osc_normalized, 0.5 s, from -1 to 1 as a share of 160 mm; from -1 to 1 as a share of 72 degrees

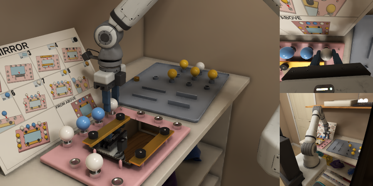R 606 218 61, 2 -1 -100, 15 -99 2, 38. Base. Camera 59 841 475, 52 -74 -41, -82 -58 0

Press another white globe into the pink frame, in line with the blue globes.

[0.003, -0.004, -0.059, 0.000, 0.000, 0.000, 1.00, 0.000, 0.000, 0.000]
